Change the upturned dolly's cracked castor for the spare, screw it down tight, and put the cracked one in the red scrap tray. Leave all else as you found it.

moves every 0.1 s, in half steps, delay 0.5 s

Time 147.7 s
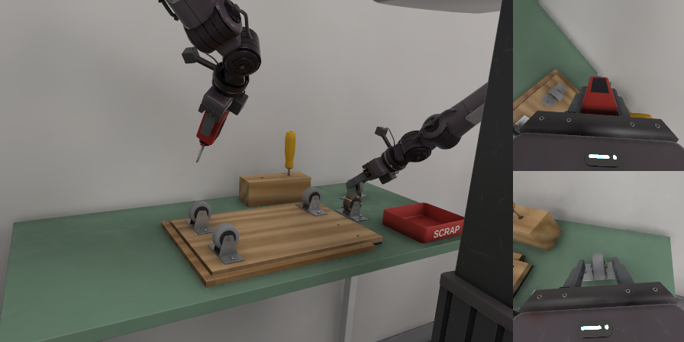C515 R574582541445564553569500572051e652484466 L475532473469571564539448576042e441435391

hold
R502498498500500500460
R502498498500500500460
R502498498500500500460
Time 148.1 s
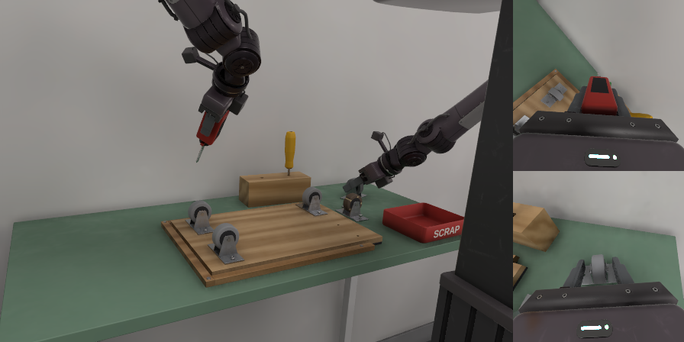C515 R572584542445564553569500572051e649486467 L475532473469571564539448576042e441435391

hold
hold
R502498498500500500464
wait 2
R502496498
R502482500
R502464498
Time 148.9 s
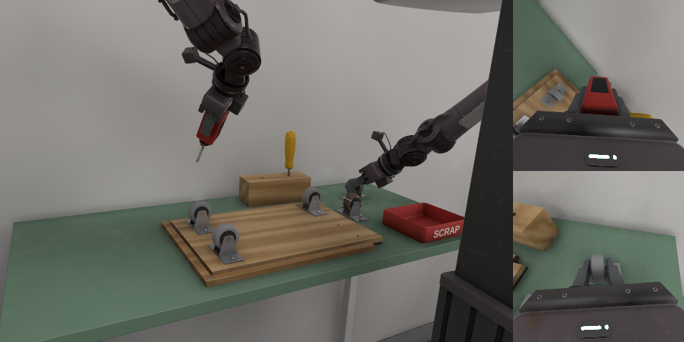C515 R572584542445564553569500572029e649486467 L475532473469571564539448576042e441435391

R501444494502498500500
R498432486500494502500
R490434463500484502500
R485444440500472500500
R481466426500466500500
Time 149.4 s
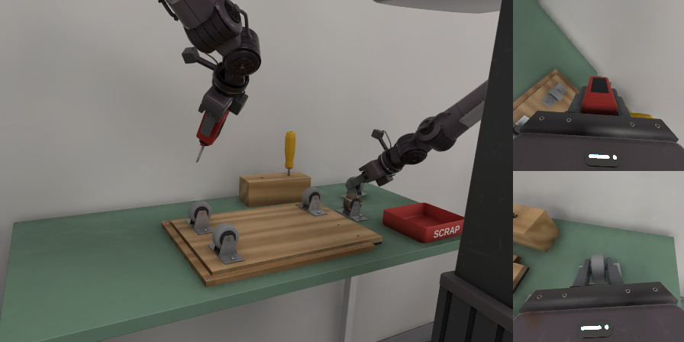C515 R572582542445564553569500572029e650485467 L475532473469571564539448576042e441435391

R478486422500466502500
R478496418500466500500
R477498416500464500500
R480498418500464500500
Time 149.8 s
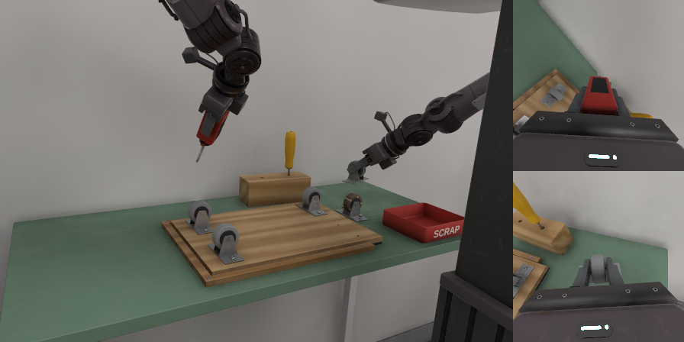C515 R571569537441564548563500578029e660478467 L475532473469571564539448576042e441435391

R480498418500464500500
R480498418500464500500
R482498418500464502500
R482498420500466500500
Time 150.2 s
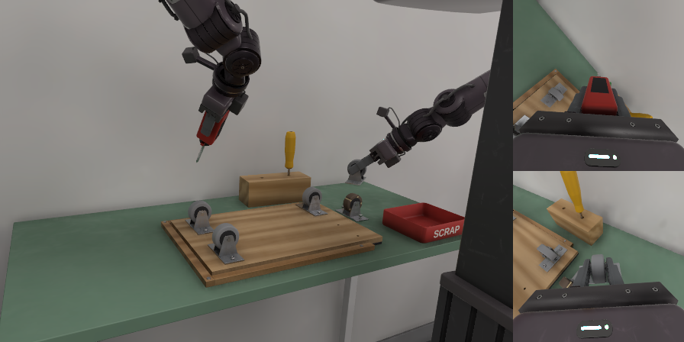C515 R566566519430564531541500591029e666474467 L475532473469571564539448576042e441435391

R482500418500466500500
R484502419500464500500
R484506421500464500500
R485514423500464500500
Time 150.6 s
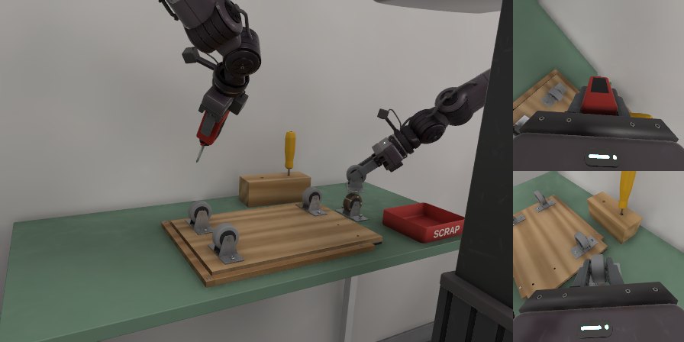C515 R561566502424564511514500599029e666472468 L475532473469571564539448576042e441435391

R487522427498466500500
R488526435500468500500
R492530445500472500500
R494526458500478500500
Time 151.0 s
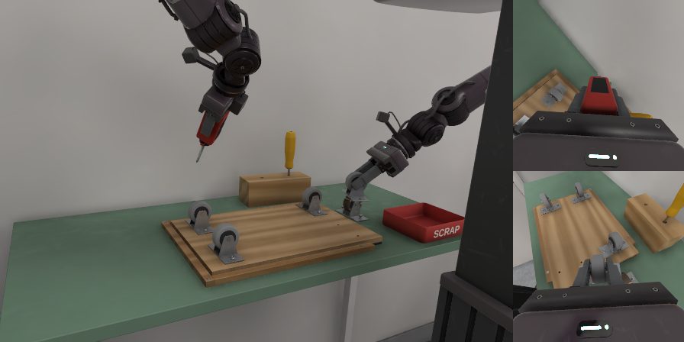C515 R557567484424564491488499599029e665472470 L475532473469571564539448576042e441435391

R498518470500484500500
R500508484500492500500
hold
hold
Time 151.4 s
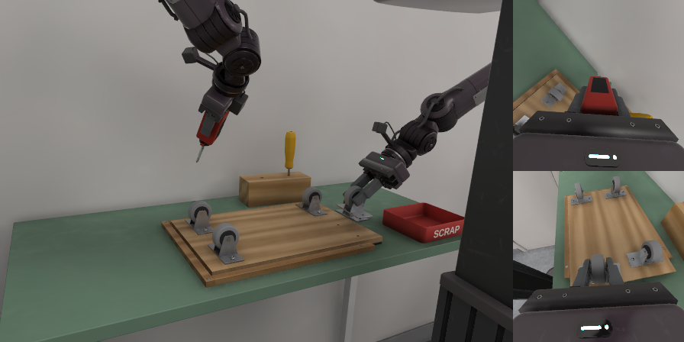C515 R554572469429564472463500593029e659475472 L475532473469571564539448576042e441435391

hold
hold
R491510493
R484520490
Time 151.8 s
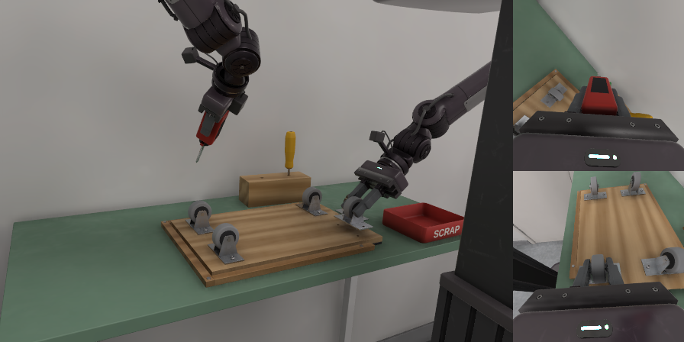C515 R553576464432564465454500589029e654477474 L475532473470571564539448576042e441435391

R486520490
R495516497
R500508498
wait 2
R502498500
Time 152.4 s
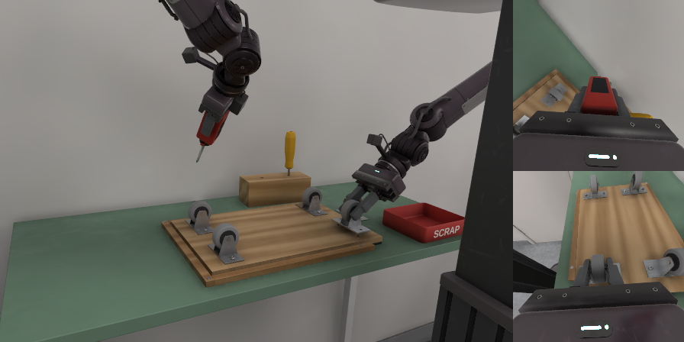C515 R551578463432564465454500589029e651479473 L475532473469571564539448576042e441435391

L502496498
hold
hold
R502498498500500500521
hold
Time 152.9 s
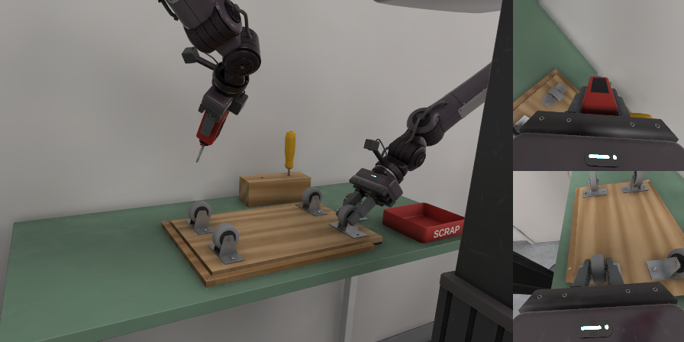C515 R550580463432564465454500589029e649480473 L475532473469571564539448576042e441435391

hold
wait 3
R504494499
R504478499
R502458500500502500500
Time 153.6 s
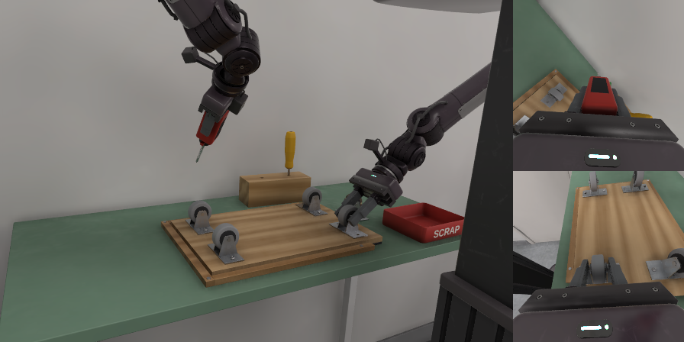C515 R550580463432564465454500589044e649480473 L475532473469571564539448576042e441435391

R502440502500504500500
R505438507499508494500
R505454521496518488500
R505474532493528483500
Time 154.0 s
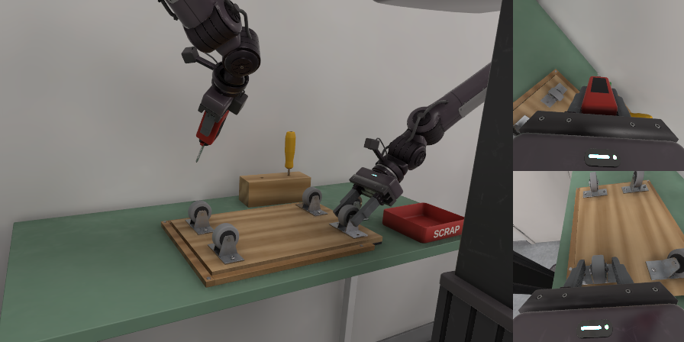C515 R550579463432564465454500589050e650480473 L475532473469571564539448576042e441435391

R507490533493530481500
R507500535493530481500
R507504535495530481500
R507504533495530481500
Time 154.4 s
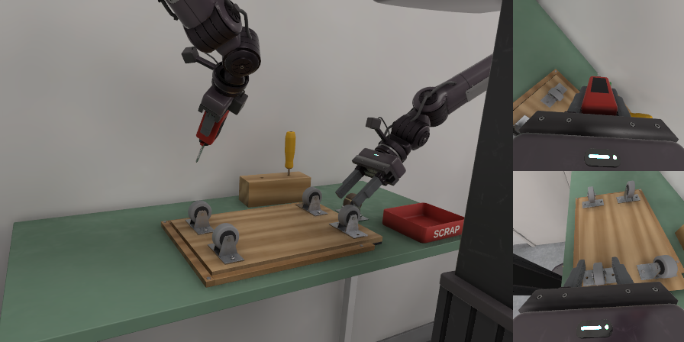C515 R551567464432566468459502591050e656475474 L475532473469571564539448576042e441435391

R507502533495532482500
R507502533493532483500
R509504533493530481500
R509504535495530481500
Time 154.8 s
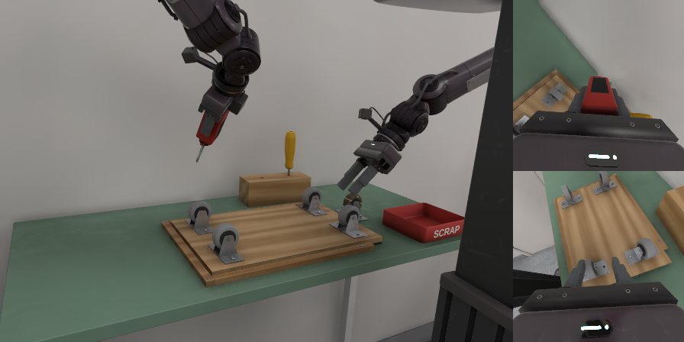C515 R552565472437575480482511598050e659473474 L475532473469571564539448576042e441435391

R511506533495530481500
R511504533493530481500
R509504533493530481500
R509506533495530481500
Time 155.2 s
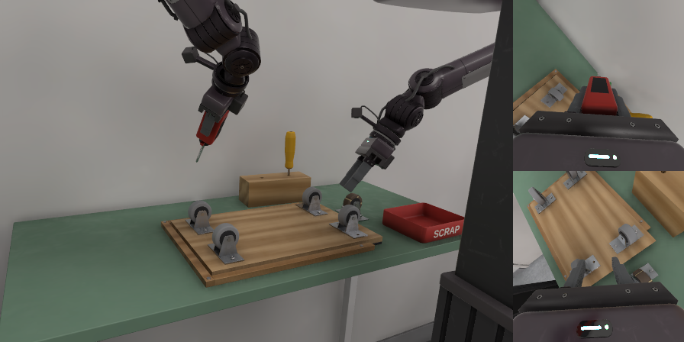C515 R553566480444582490507517598050e658473474 L475532473469571564539448576042e441435391

R511506531495530481500
R513506530495530481500
R511506531495532481500
R510508529493532481500
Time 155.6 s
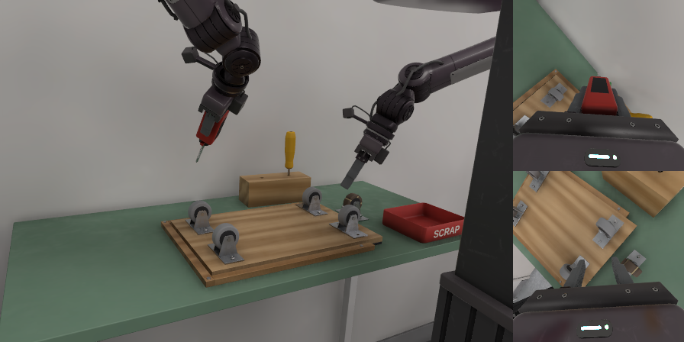C515 R555568488456590498532518593050e654474476 L475532473469571564539448576042e441435391

R510508529493530481500
R510508529495530481500
R510508529495530481500
R510508529493530481500
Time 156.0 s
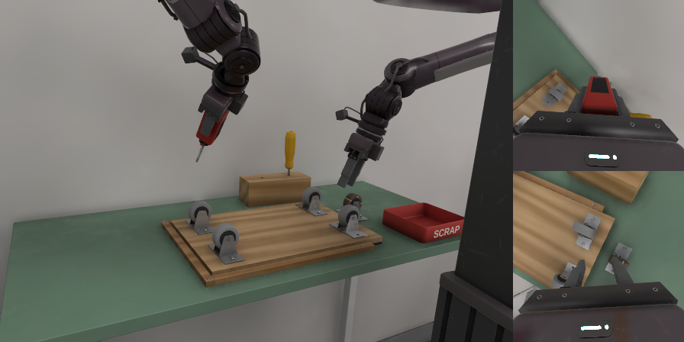C515 R557569495470595503556516582050e648476478 L475532473469571564539448576042e441435391

R510508525493526483500
R509506521496522484500
R508504515498518488500
R507502509499512492500
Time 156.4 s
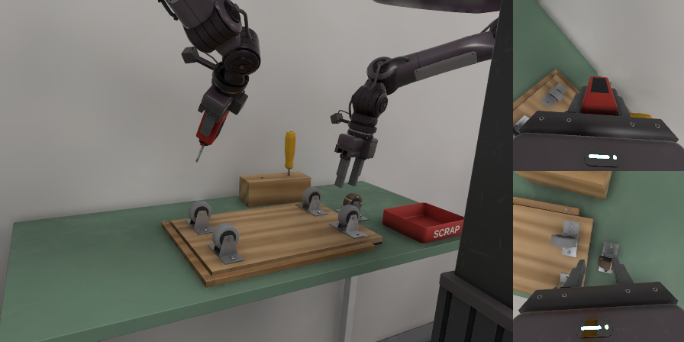C515 R559571502485599503575509565050e639477480 L475532473469571564539448576042e441435391

hold
hold
hold
hold
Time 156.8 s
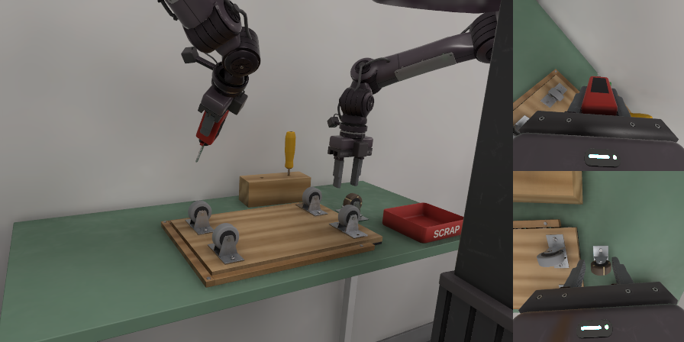C515 R560573508498600501587502550050e629478482 L475532473470571564539448576042e441435391

hold
R504500497
hold
hold
hold
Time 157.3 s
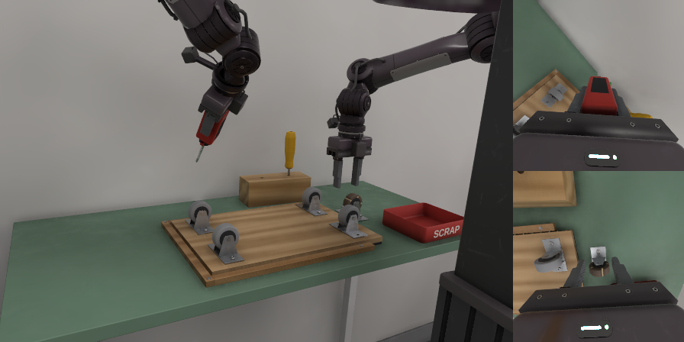C515 R561574508500600500589500546050e626478482 L475532473470571564539448576042e441435391

R504510499500500500472
R504522499
R502532498
R500538500
R502542500
R502542500
R502534500
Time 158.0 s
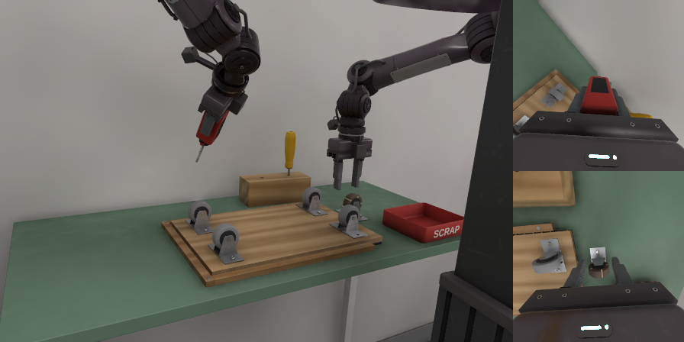C515 R561576509500600500589499546050e626478482 L475532473469571564539448576042e441435391

R502522500
hold
R502500498
hold
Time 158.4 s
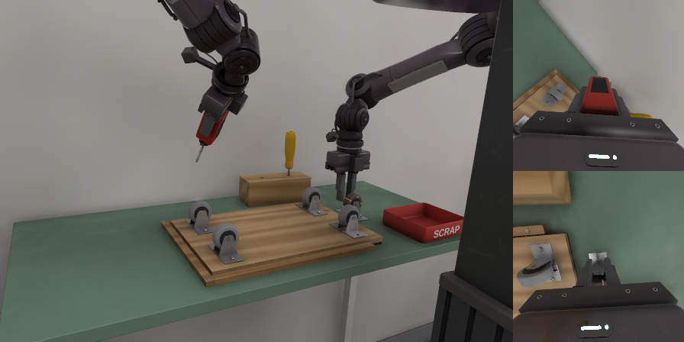C515 R561584509501600500589500546022e622480480 L475532473470571564539448576042e441435391

hold
R502498498500502500478
hold
hold
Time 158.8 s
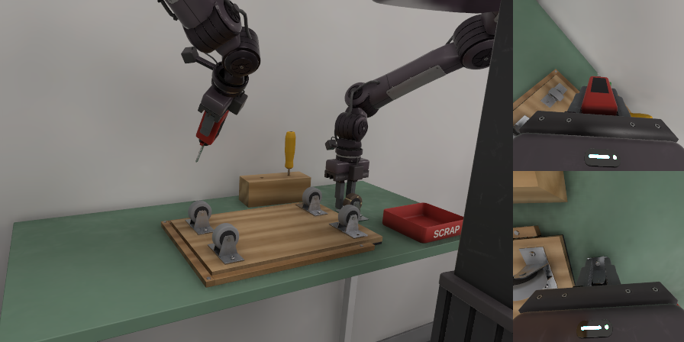C515 R561589509500600500589500546022e619482479 L475532473469571564539448576042e441435391

hold
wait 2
R504488499
R504472499
R502450498
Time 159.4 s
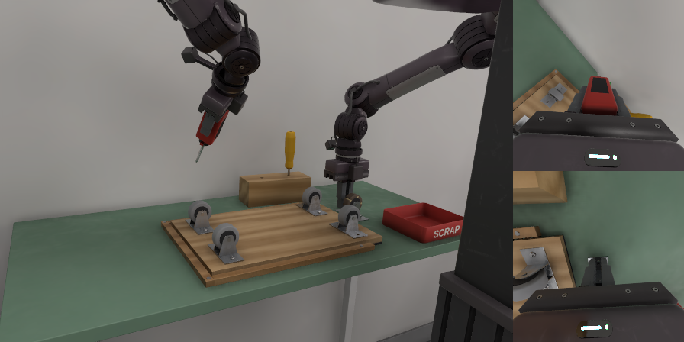C515 R560589509500600500589499546008e619482479 L475532473470571564539448576042e441435391

R501432492
R496434472
R487452443
R480474420
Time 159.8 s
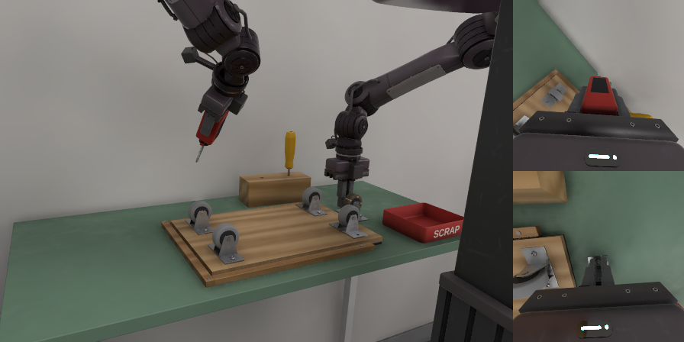C515 R561587509500600500589500546008e620481479 L475532473470571564539448576042e441435391

R477490410
R474498407
R474500407
R477508416
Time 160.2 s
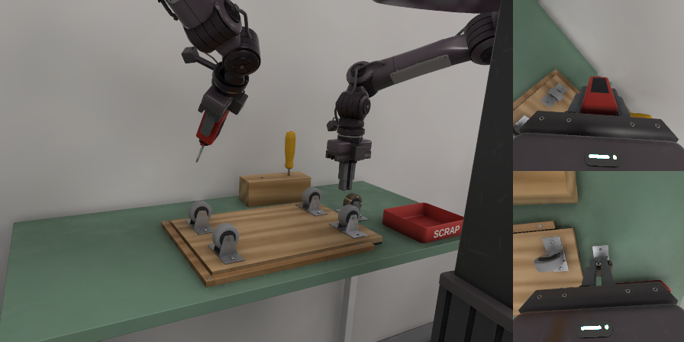C515 R559574505500600501589500546008e626479481 L475532473470571564539448576042e441435391

R483526428
R488536449
R496534476
R501522494
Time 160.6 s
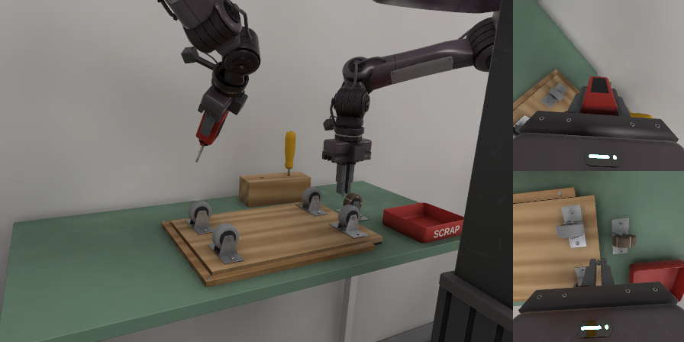C515 R554572485500600500589499546008e626483478 L475532473470571564539448576042e441435391

R504510499
R502500500500500502500
hold
hold
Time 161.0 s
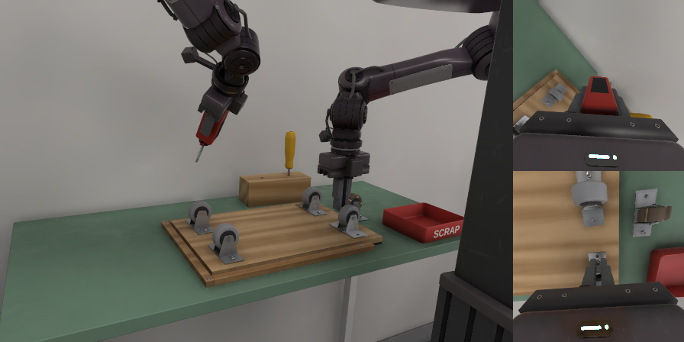C515 R550578472501600500589499546008e623487473 L475532473469571564539448576042e441435391

R502506498
R502512498
R502510498
R504506499
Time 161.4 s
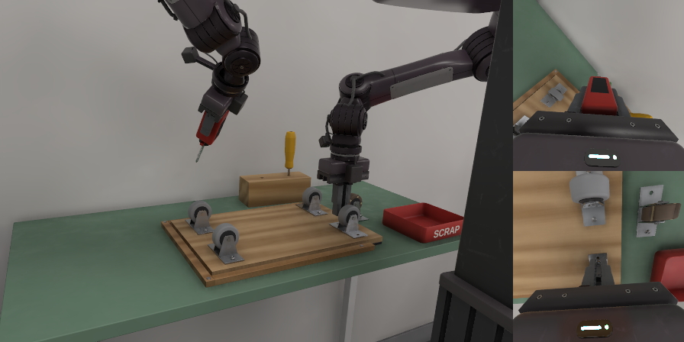C515 R550580472500600500589500546008e622488473 L475532473469571564539448576042e441435391

R504504499
hold
R502498498
hold
